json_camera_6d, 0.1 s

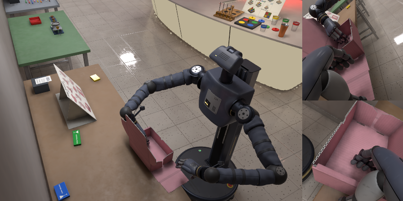R -47 244 1611, 17 60 78, 55 60 -58, 73, tips 15 3 124, 21 90 126, 3 91 125, -12 90 121, -28 92 108. L 194 382 1386, -20 59 78, 58 72 -39, 72, tips 15 -3 124, 21 -90 126, 4 -90 125, -13 -91 122, -27 -93 108. Base. Camera 2045, 3 -77 -64
{"right": {"position": [-0.047, 0.244, 1.611], "rotation": [0.819, -0.526, 0.228, 0.548, 0.602, -0.581], "gripper": 0.073, "thumb": [0.015, 0.003, 0.124], "index": [0.021, 0.090, 0.126], "middle": [0.003, 0.091, 0.125], "ring": [-0.012, 0.090, 0.121], "little": [-0.028, 0.092, 0.108]}, "left": {"position": [0.194, 0.382, 1.386], "rotation": [0.788, -0.380, 0.484, 0.582, 0.715, -0.387], "gripper": 0.072, "thumb": [0.015, -0.003, 0.124], "index": [0.021, -0.090, 0.126], "middle": [0.004, -0.090, 0.125], "ring": [-0.013, -0.091, 0.122], "little": [-0.027, -0.093, 0.108]}, "base": [0.000, 0.000, 0.000]}

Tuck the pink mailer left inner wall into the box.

{"right": {"position": [-0.048, 0.249, 1.617], "rotation": [0.820, -0.530, 0.214, 0.546, 0.616, -0.567], "gripper": 0.073, "thumb": [0.016, 0.003, 0.125], "index": [0.021, 0.090, 0.125], "middle": [0.003, 0.092, 0.125], "ring": [-0.015, 0.092, 0.122], "little": [-0.028, 0.092, 0.108]}, "left": {"position": [0.195, 0.409, 1.405], "rotation": [0.830, -0.346, 0.438, 0.507, 0.796, -0.332], "gripper": 0.072, "thumb": [0.015, -0.003, 0.125], "index": [0.021, -0.091, 0.126], "middle": [0.004, -0.090, 0.125], "ring": [-0.013, -0.091, 0.122], "little": [-0.027, -0.093, 0.108]}, "base": [0.000, 0.000, 0.000]}
